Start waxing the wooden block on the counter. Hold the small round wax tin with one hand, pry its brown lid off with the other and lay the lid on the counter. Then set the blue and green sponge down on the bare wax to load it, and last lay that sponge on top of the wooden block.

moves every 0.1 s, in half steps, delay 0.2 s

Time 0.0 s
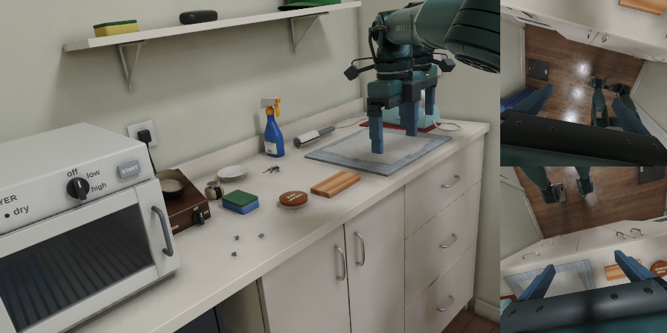C520 R601576492501600500423500436110e666531527 L565567430500600500577500563110e567510355

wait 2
L493498501503498500500
L480496500506496498500
L467494500509494498500
L456496499513494497500e500530480
L445496497516492498500e499538476
L435498495518490496500e494552477
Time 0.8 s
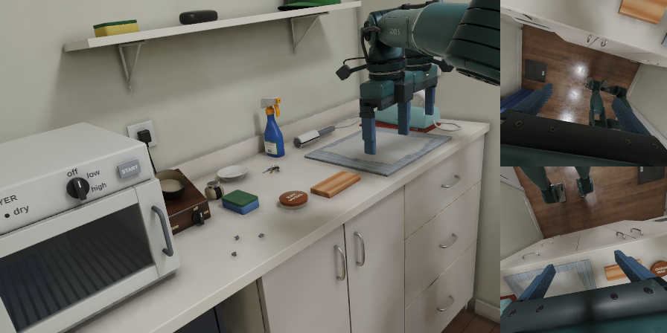C520 R601576492501600500423500436110e666531527 L560567430501600504575496566110e567513353

L427504494521490494500e491564479
L421514493522490493500e489574483
L419524494519490492500
L420536499518494491500e481584505
L424550506518498491500e480592516
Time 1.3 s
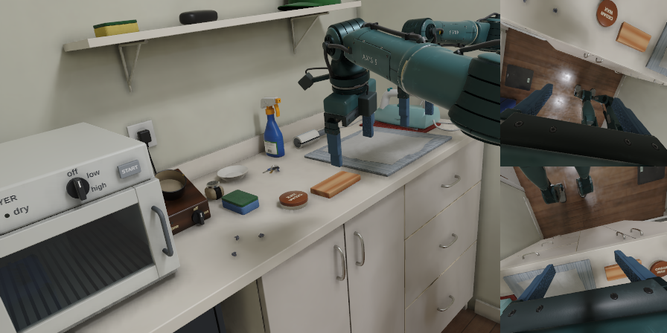C520 R601576492500600500423500436110e666531527 L542568429505597523569480570110e565528347

L428562518517500489500e473596531
L436570532513504490500e471584548
L447572552509512493500e468574566
L459576565505516494500e468566579
L470572579502520496500e469554590
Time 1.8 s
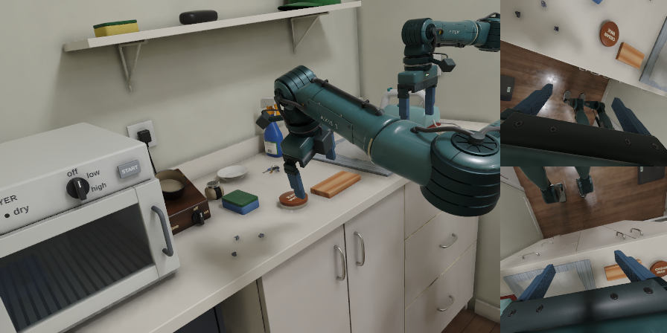C520 R601576492501600500423500436110e666531527 L524583433515592536566464566110e559551353

L480564589499526498500e470538602
L488552595494530502500e474520609
L492538597492530506500e479504610
L497522596490530513500e483494612
L499506590487530515500e491482609
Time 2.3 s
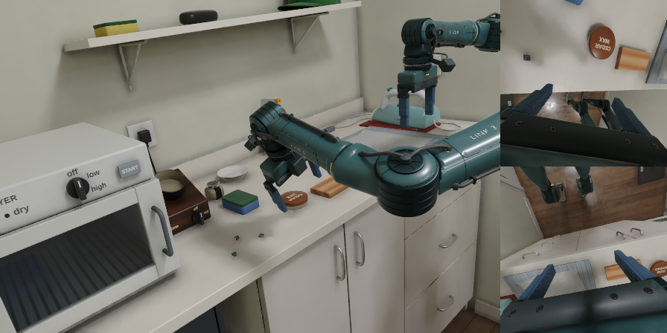C520 R601576492501600500423500436110e666531527 L518599455525592531578462550110e551563378

L498494582486530518500e494468603
L495484572486528521500e500460591
L494474563484526522500e507456583
L493468553486522521500e509456574
L490464543488518520500e512460561
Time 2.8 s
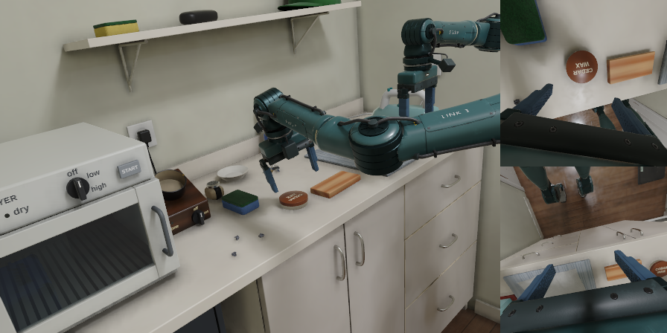C520 R601576492501600500423500436110e666531527 L517599476517598513593480530110e549557405

L492466532489514519500e511466547
L491470525491510515500e513472536
L494476518494506512500e507476528
L496484511496504508500
L498492504
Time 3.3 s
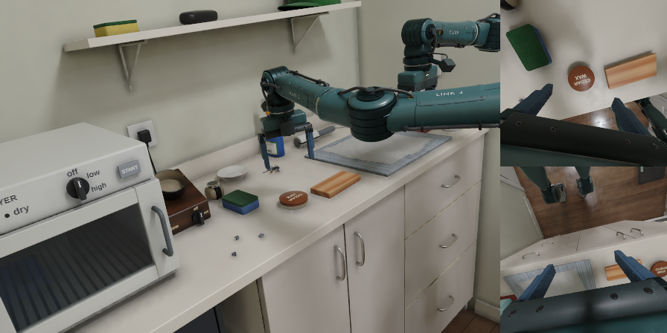C520 R601576492501600500423500436110e666531527 L515590486503600501598497518110e552547421

hold
hold
hold
L502510499500500500490
L500522497
L499540496
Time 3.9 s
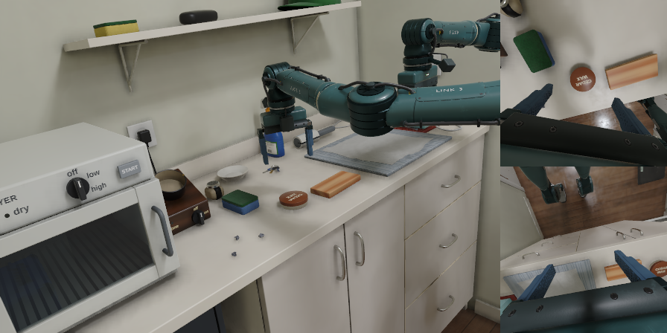C520 R601576492501600500423500436110e666531527 L514589487500600500599500516110e553545423

L499556496
L499564496
L498564494
L499548496
L500530497
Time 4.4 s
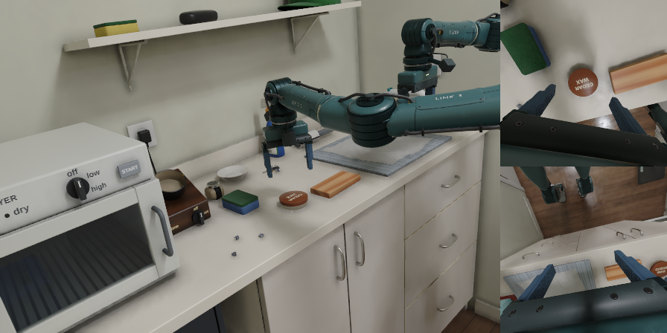C520 R601576492501600500423500436110e666531527 L515600486500600500599500516100e552551421

L502514499
hold
hold
hold
L500506500
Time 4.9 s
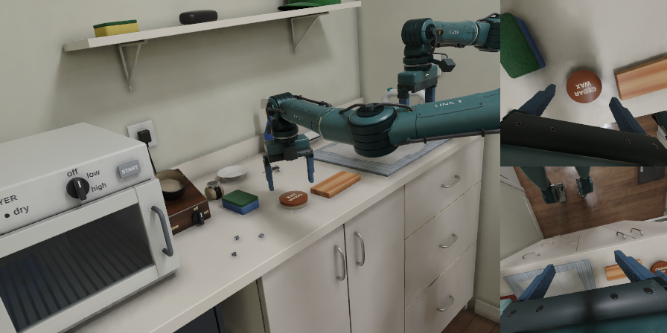C520 R601576492501600500423500436110e666531527 L515607485500600500599500516100e552555420

L500512500
L501524502
L501532502
L500538500
L500536500
L500528500
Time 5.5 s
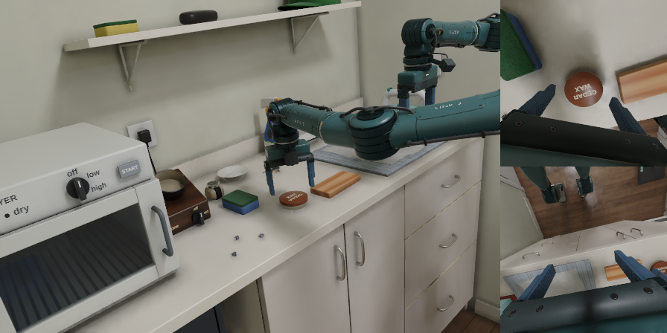C520 R601576492501600500423500436110e666531527 L515612485500600500599500516100e553557420

L498516501
L500508500
hold
hold
L500500500498500501474
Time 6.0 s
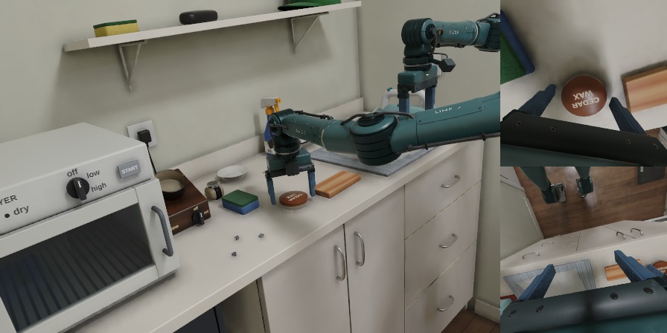C520 R601576492501600500423500436110e666531527 L515618485500600500599500516100e553560421

hold
hold
hold
hold
hold
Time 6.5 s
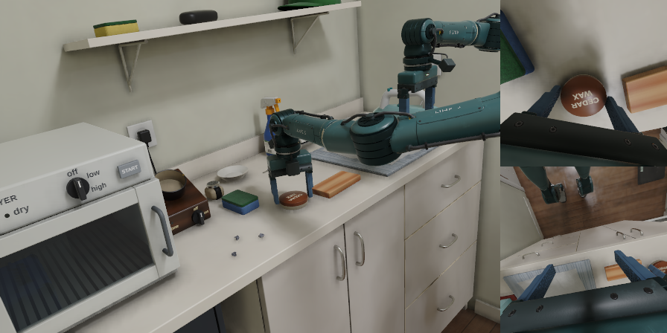C520 R601576492501600500423500436110e666531527 L515618485500600500599500516083e553560421

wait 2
Re504482499
Re508452494
Re511432489
Re511424481
R499498498e510426474
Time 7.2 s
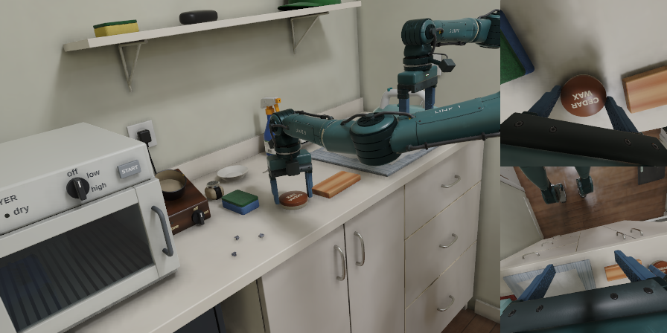C520 R601576492501600500423501436110e667527527 L515618485500600500599500516082e553560421

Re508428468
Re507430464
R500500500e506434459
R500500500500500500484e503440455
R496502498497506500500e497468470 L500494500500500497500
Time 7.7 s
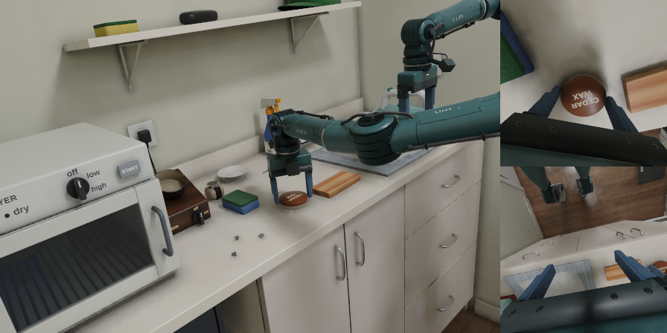C520 R601576492501600500423501436110e669508520 L515618485500600500599500516082e553559421

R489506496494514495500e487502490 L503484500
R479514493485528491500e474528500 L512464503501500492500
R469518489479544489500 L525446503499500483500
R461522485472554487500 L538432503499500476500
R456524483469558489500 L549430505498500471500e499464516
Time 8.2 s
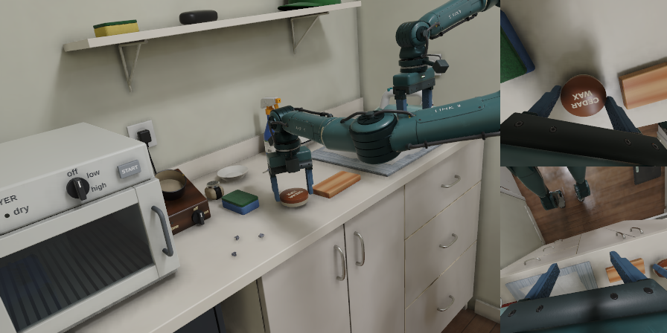C520 R599577491504600495417500445094e667503514 L516615486502600500599498516082e553558421

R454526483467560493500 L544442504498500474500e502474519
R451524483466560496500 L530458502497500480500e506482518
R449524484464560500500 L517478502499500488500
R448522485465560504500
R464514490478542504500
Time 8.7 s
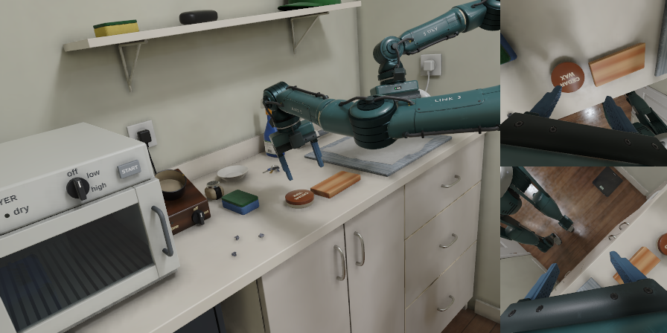C520 R588583487502594465400500494094e659516515 L526599486524597498596477517075e554552424

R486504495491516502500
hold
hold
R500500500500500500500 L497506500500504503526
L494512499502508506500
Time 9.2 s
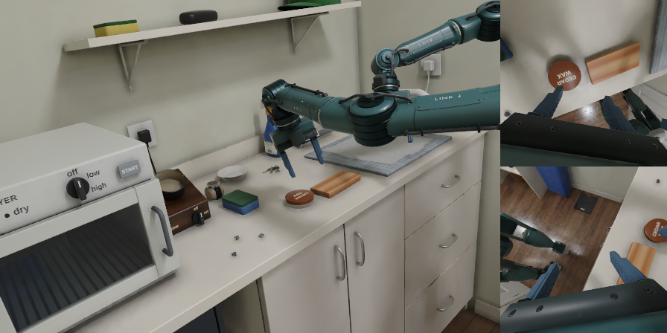C520 R580586485488587451403500523094e659522518 L527598486525597498595475517074e554551425

L489522499504516512500
L482532496505522516500
L479538499505526519500
L478540497503526520500
L479538499505526519500
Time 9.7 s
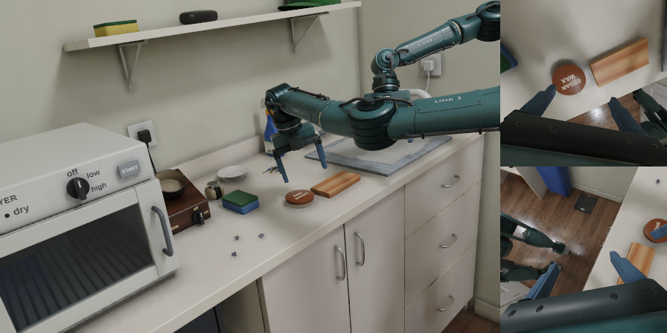C520 R580586485488587451403500524094e659522518 L524602486518598498598482506100e553553423

L482540499504524518500
L486542498503518513500
L492542499502510509500
L494534499501504504500
L498522501501502502500
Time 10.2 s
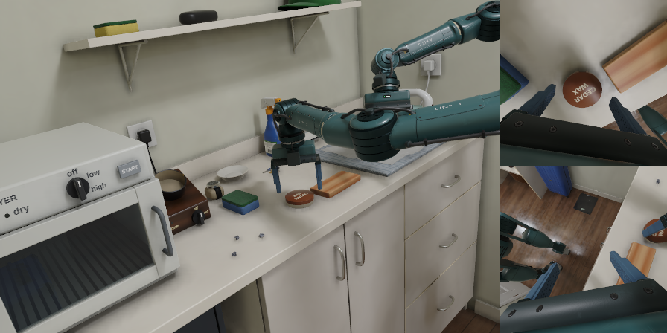C520 R580586485488587451403500523094e659522518 L519613486502600499599498484100e552557419

hold
L500504500
hold
L500500500500500500472
hold
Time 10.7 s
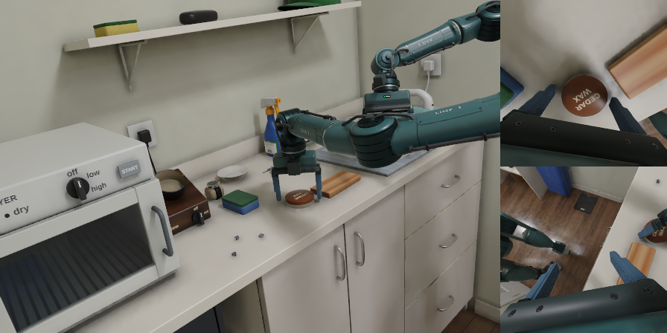C520 R580586485488587451403500523094e659522518 L519618486500600500598500482100e553560419

hold
hold
hold
hold
hold
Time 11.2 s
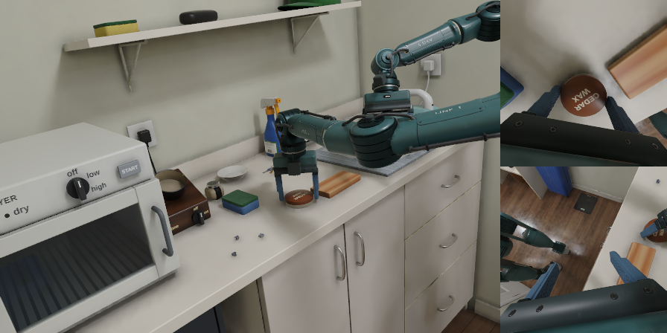C520 R580586485488587451403500523094e659522518 L519618486500600500598500482084e553560419

hold
R492502499496508501500 L502490499
R482506496490518503500 L504478499499498496500
R468512495482534506500 L511458501499498488500
R457516493476546511500 L520442502500496480500
R448520492472556517500 L527430502499496473500
R445520492472558519500 L531430501497494470500
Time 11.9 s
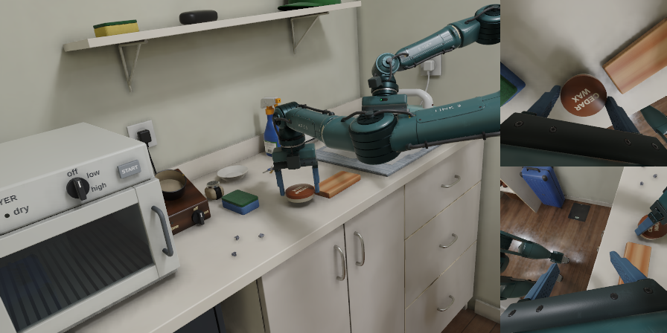C520 R575588484477581447408500540094e660524520 L520612486505600499598495483084e553558419

R445520495474558522500 L526446500496496475500
R445518497477558526500 L518464501498498484500
R443518499480558526500 L508482501501498492500
R442516500482560529500
R444514503486560531500
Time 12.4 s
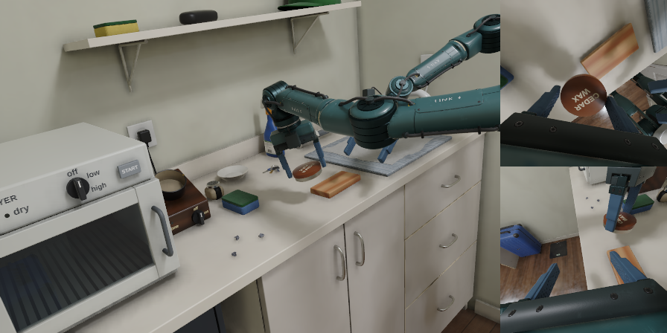C520 R561594482436561453441500580094e663530525 L526599486525597498596475487084e554552425

R445510507487558533500e456504456
R447508511493556533500e456524456
R453510514496554531500e459556464
R466506511498542524500e474558477
R478504507499528516500e489552489
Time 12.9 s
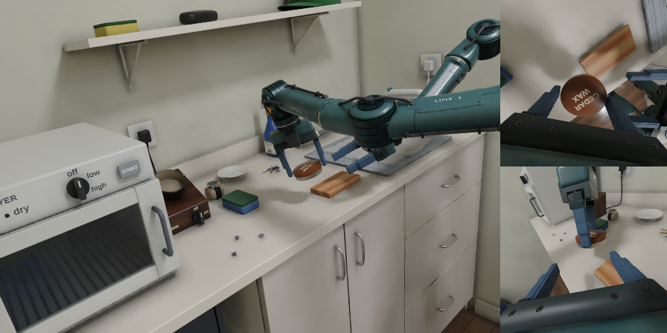C520 R547597484407535489489500599094e655533517 L526598486526597499596474487084e554552425

R488500504501514507500e494532495 Le499496498
hold
hold
R502502499500500500500
hold
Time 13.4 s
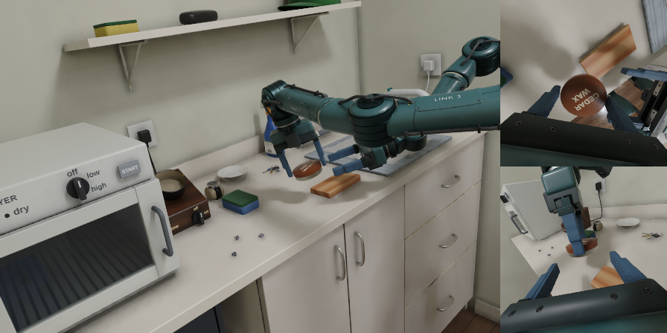C520 R542597485404526506506500600094e651543513 L526598486526597499596474487084e554551424

R499502498
R490502500
R478504502e494522492 Le500500500
R461508502e492542486
R450514504e486556475
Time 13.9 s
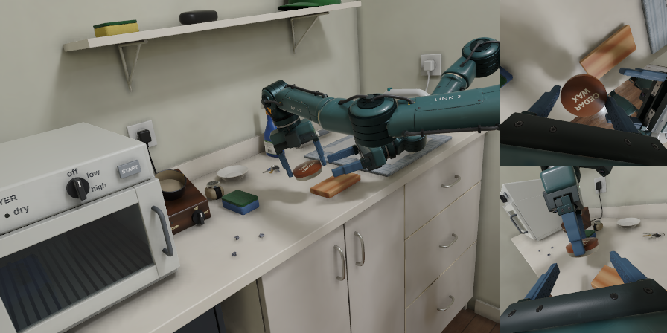C520 R541598485404526506506500600094e651544513 L526598486526597499596474487084e554551424

R447514503e484550467
R452514504e479536460
R464510503e483524465
R477506503e490520477
R490502500
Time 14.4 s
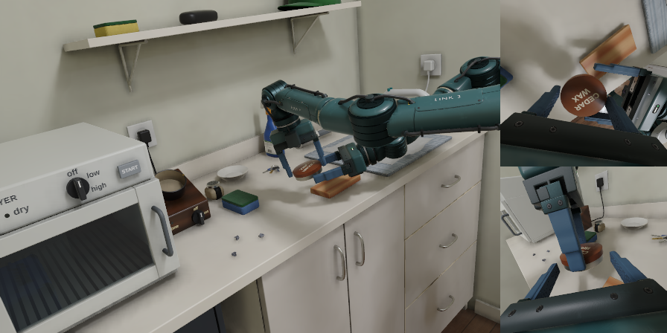C520 R529601486404526506506500600094e647555506 L526599486526597499596474487084e554551424

hold
hold
R501500502500500500470
hold
hold
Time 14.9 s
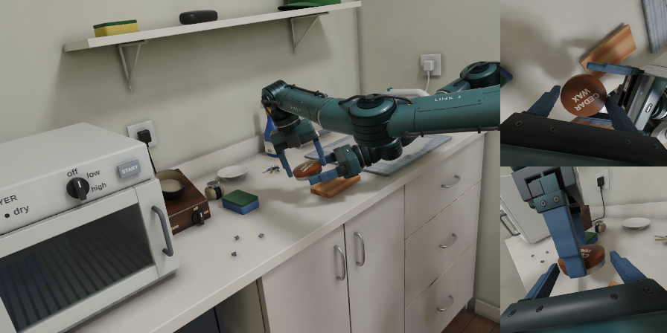C520 R527602486404526506506500600094e645557503 L526598486526597499596474487084e554551424

hold
hold
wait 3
L499498498498500501500
L499496498498500504500
L499494498499500508500
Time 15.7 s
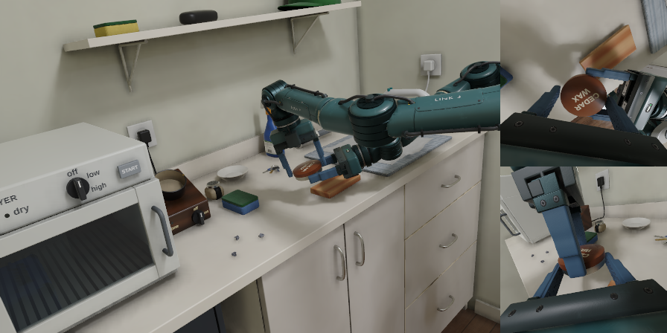C520 R527602486404526506506500600074e646557503 L526598486526597499596474487084e554551424

L497490500500500510500
L494482499501500507500
L492474499501500504500
L494472499500500503500
L496476501
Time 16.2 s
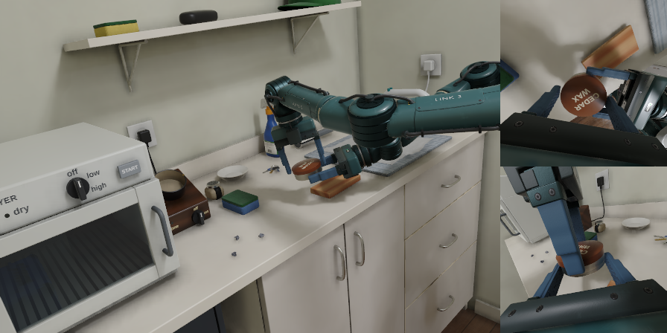C520 R527602486404526506506500600074e646557503 L526596486520598499597480487084e553551423

L498486501
hold
L500500500
hold
L499500498
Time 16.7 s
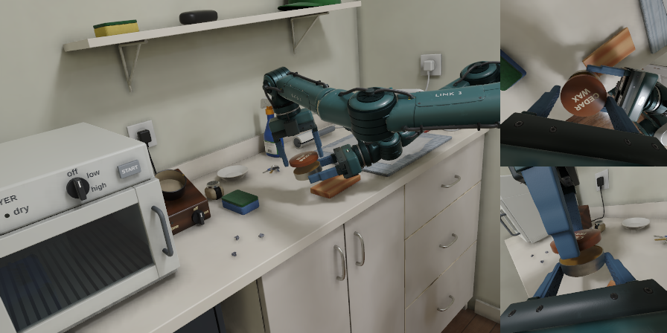C520 R527602486404526506506500600074e646557503 L525591486519598499597481487084e553548423

L492504486500500503500
L481510469501500504500
L468522446501500507500
L459534428500500510500
L453552420500500513500e483518417
L454568422501500514500
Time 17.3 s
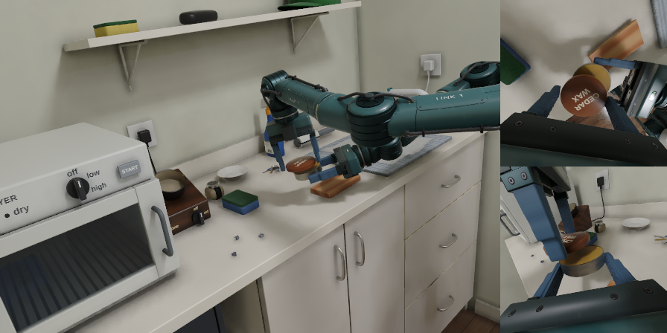C520 R527602486404526506506500600074e646557503 L521594480516599499598484487084e551550417

L459582431501500514500
L467586445501500514500
L476578463500500510500
L487564480501500507500
R500500500 L494542492
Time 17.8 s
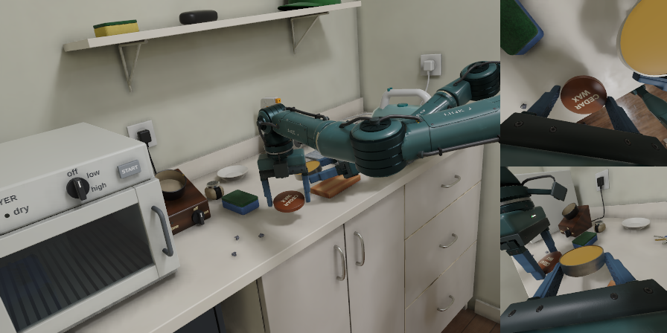C520 R527602486404526506506500600074e646557503 L510612462504600500599496487084e548557398

L498524497500498503500
hold
hold
hold
L500500500
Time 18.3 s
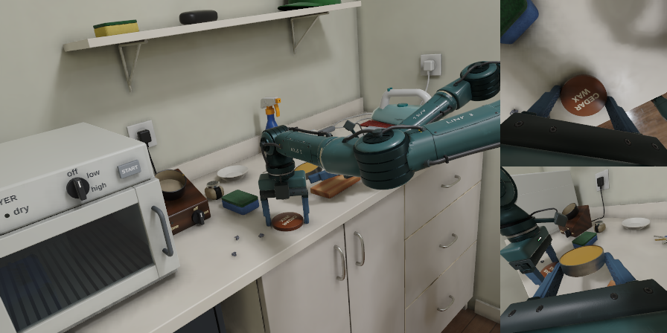C520 R527602486404526506506500600074e646557503 L508621459500600500599500487084e549560396

hold
hold
hold
L500500500500500500513
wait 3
L500498500
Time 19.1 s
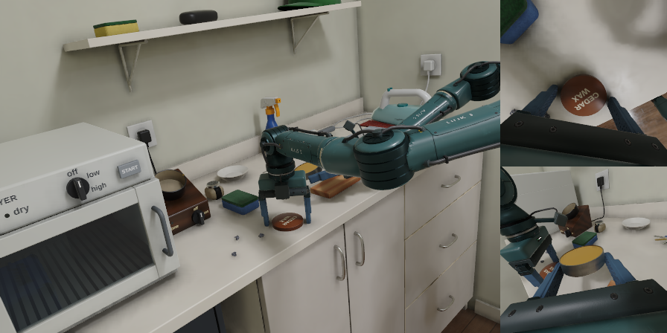C520 R527602486404526506506500600074e646557503 L508621459500600500599500487097e549560396

L500488500
L501468502500500497495
L505440506501500494500
L509418515500502490500
L519406531499502486500
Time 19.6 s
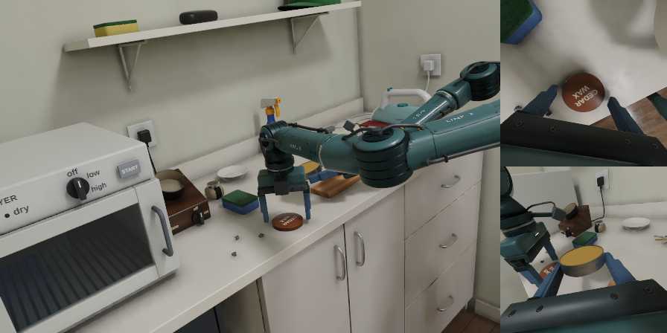C520 R527602486404526506506500600074e646557503 L508617459501600500599499487092e549559396

L528404546498500481500
L538414564498500481500
L545434577498500481500
L549458586499500483500
L547480580501500484500
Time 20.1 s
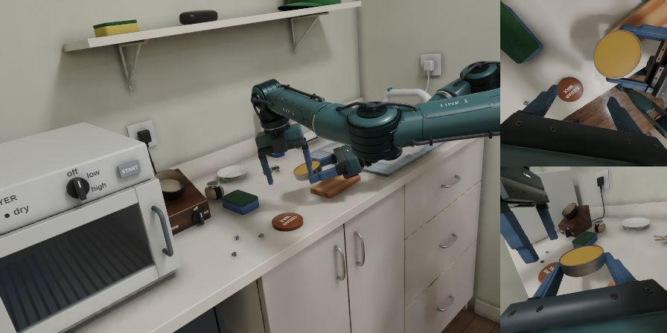C520 R527602486404526506506500600074e646557503 L515594471515599499598485487092e549551408

L537498560499500488500
L523506536499500493500
L509504515
hold
hold
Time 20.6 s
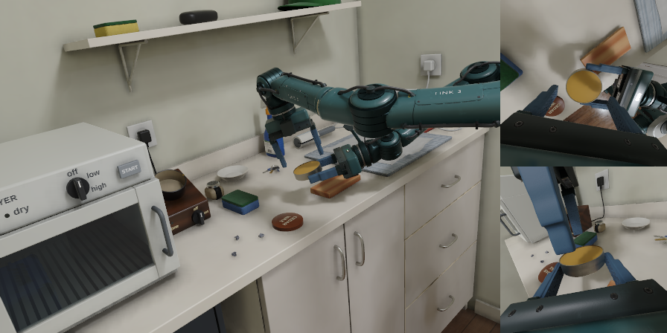C520 R527602486404526506506500600074e646557503 L524591486526597498596474488092e554547427

hold
L502510499
L504520499
L508534501
L511540501e494516489
L507536499
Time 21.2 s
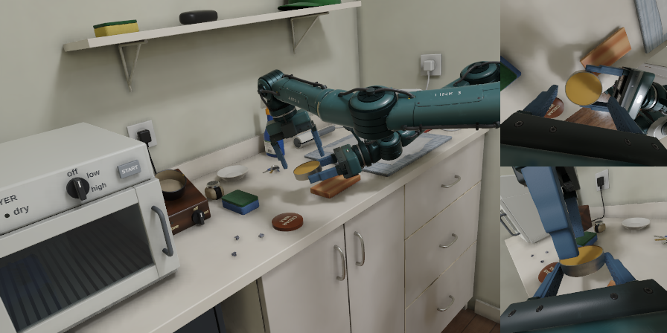C520 R527602486404526506506500600074e646557503 L525593486526597498596474488092e554549427

L504526499
L503512500
L503504500
hold
L500500500500500500474
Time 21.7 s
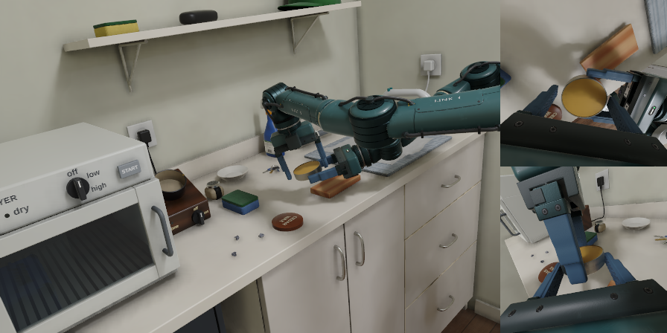C520 R527602486404526506506500600074e646557503 L527600486526597498596474487092e554552425

hold
hold
hold
hold
hold
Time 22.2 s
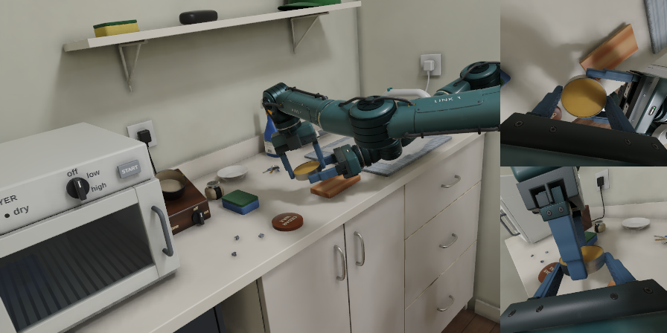C520 R527602486404526506506500600074e646557503 L527600486526597499596474487075e554552424

hold
hold
R502500499500500500520
hold
hold
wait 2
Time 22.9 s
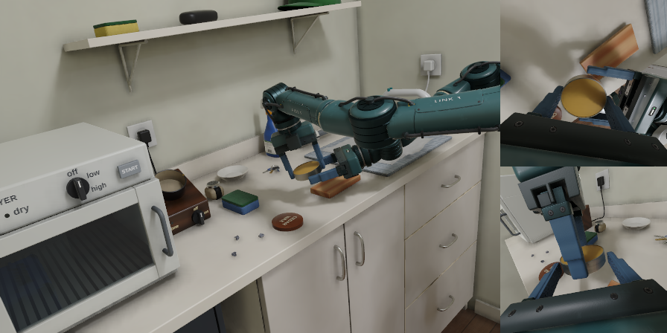C520 R527602486404526506506500600089e646557503 L527600486526597499596474487075e554552424

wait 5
R503498500 L496498501
R513494500 L490498500
R527490499 L476504498501502504500
R540484496 L459518496500502513500
R552482495 L452542494502504522500
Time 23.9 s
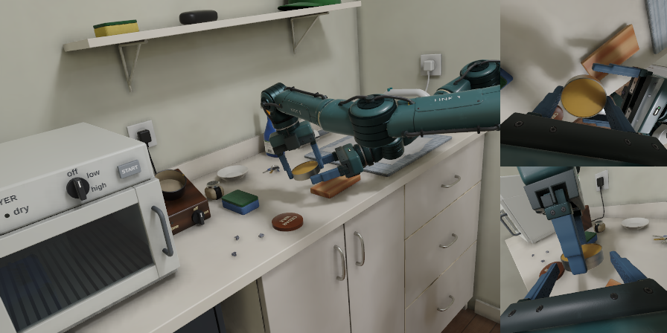C520 R529601486404526506506500600094e646556504 L525600486526597498596474487075e554552425

R560480496 L458570495502506529500
R569482494 L468582495503506530500
R578486493 L482572496503504523500
R589490491 L492550499502502516500
R601494490 L497528500
